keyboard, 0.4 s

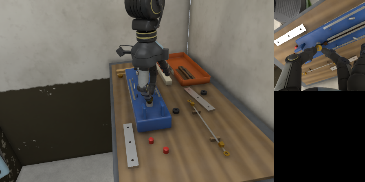R 19 331 560, 1 100 1, 37 -1 93, 12, tips 0 -19 176, 30 124 157, 0 17 178, -30 125 157. Camera 455, -4 50 86, 100 7 0

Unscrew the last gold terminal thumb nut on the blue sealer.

> d1 s1 e42
